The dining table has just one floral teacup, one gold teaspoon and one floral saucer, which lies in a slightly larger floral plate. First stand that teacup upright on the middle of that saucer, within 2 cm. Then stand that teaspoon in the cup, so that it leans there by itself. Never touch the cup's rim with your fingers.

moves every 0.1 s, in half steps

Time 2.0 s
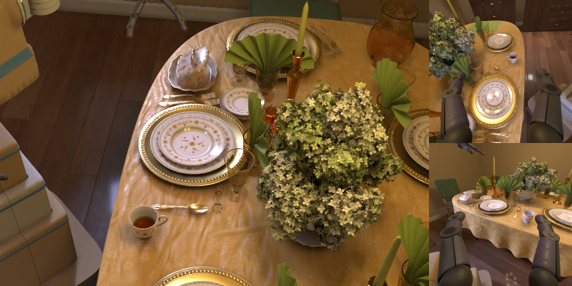C547 R372788504592507538538502407126t500426646i500574647e261799499 L470745584516550415401509487126t500575646i500426647e410726671

R497498500 L497496500
hold
L497498500
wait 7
L499496499
L505496490502502496500
L514498477502502490500
L526498460504504486500e536486487
L535498443504506480500e549478477
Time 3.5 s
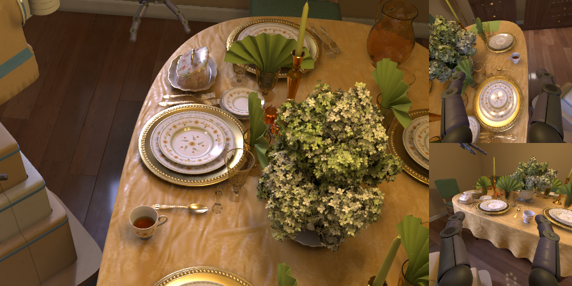C547 R372788504592507538538502407126t500426646i500574647e261799499 L473745580518550415402515489126t500575646i500426647e414725669

L543500422504508475500e565480471
L544502405502508472500e576488459
L543508386497508470500e584496450
L536512369495508470500e588504440
L525518357490506471500e589516429
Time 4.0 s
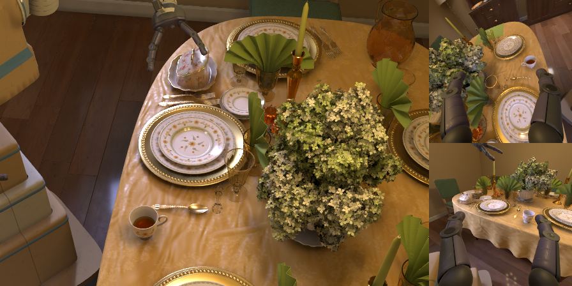C547 R372788504592507538538502407126t500426646i500574647e261799499 L485748553522546414408538497126t500575646i500426647e435722658

L513526349484502476500e586532416
L502534349480498483500
L490546354478492490500
L479556366477486499500e553586400
L469570381480478507500e534608400
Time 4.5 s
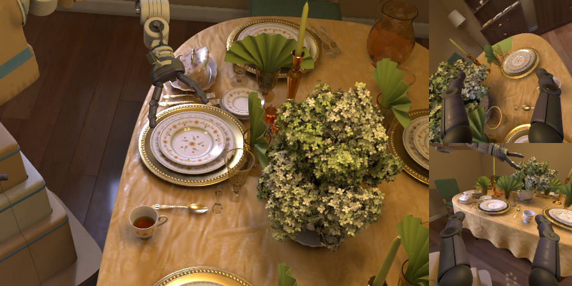C547 R372788504592507538538502407126t500426646i500574647e261799499 L487757518528531409413549489126t500574646i500426647e455737633

L465584403482472516500e513618406
L459596424487468522500e492620413
L452610446494464529500e472624420
L448616469502462536500e454618431
L441620488508462539500e442608441
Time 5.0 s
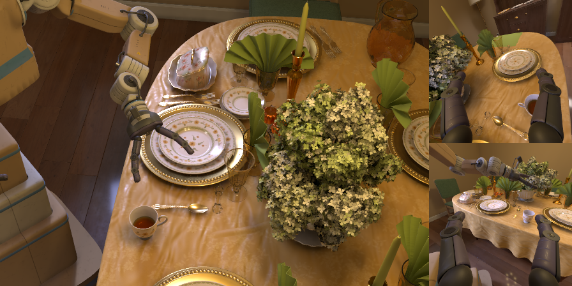C547 R372788504592507538538502407126t500426646i500574647e261799499 L477786496548531418413526459126t500574646i500426647e452767612

L432620502512464540500e435598451
L428616513515468541500e430586458
L428602518518472538500e433570466
L434586522516478534500e439554474
L442564519515484526500e450538480
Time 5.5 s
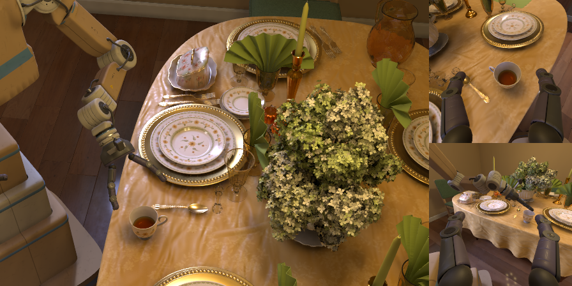C547 R372788504592507538538502407126t500426646i500574647e261799499 L460815499552558438422504438126t500574646i500426647e435788603

L455546516512488519500e461528486
L472526511508492512500
L485512508
L496500501
hold
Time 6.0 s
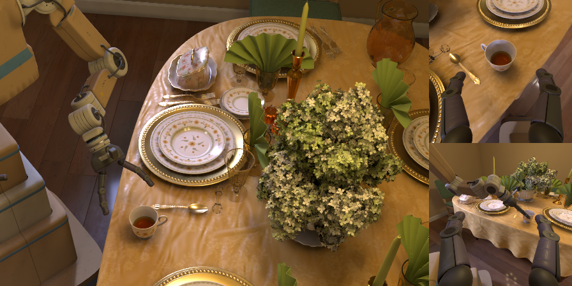C547 R372788504592507538538502407126t500426646i500574647e261799499 L453823502549567445425500433126t500574646i500426647e430791601

hold
hold
hold
L497496503
L497494503
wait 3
L500500500t500491500i500510500
